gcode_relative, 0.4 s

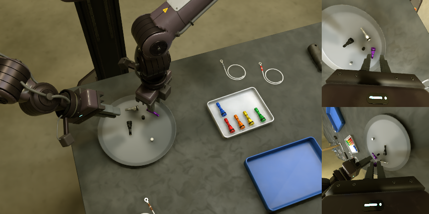R 442 -60 110, 0 71 -71, -20 -69 -69, 9. L 417 63 50, 0 1 -100, -63 78 0, 26. Base. Camera 837 -70 824, -45 17 -88, 32 95 1

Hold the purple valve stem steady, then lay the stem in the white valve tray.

T1 G91 G1 X-3.4 Y-3.4 Z1.8 A2.0 B-4.0 C3.6 S0.0
T2 G91 G1 X-6.3 Y-15.3 Z-1.4 A-0.2 B0.1 C-2.4 S25.6
